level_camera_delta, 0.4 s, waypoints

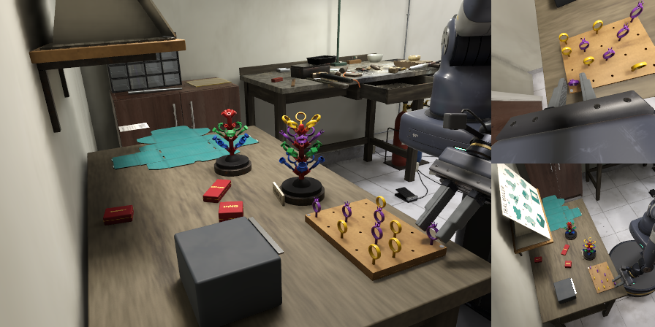R 266 308 486, -65 72 -26, -37 0 93, 27. Base. Camera 1151, -2 36 93, 100 6 0

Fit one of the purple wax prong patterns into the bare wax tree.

R500501500500500500493
